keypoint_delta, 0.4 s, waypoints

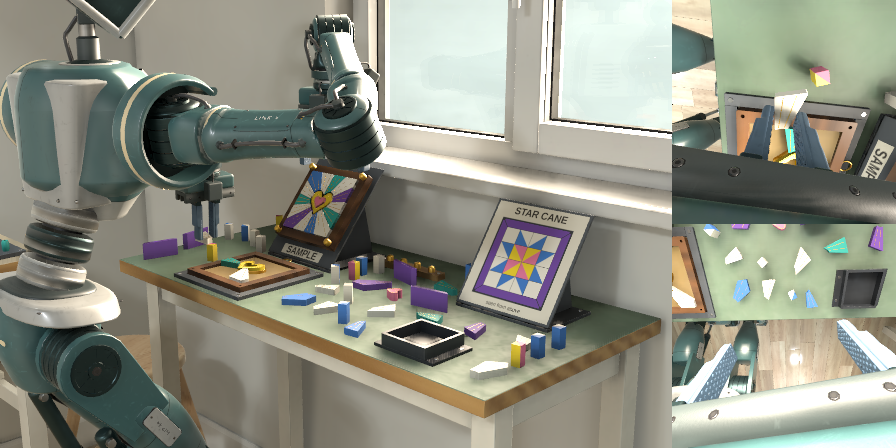R -8 291 1582, 0 100 -1, 81 0 -58, 110. L -274 495 1899, -3 100 3, 81 1 59, 23. Base. Camera 572, 0 25 97, 100 2 0

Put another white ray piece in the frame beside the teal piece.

R500501500499499502497501500 L571520479499500499497500521 B499500500
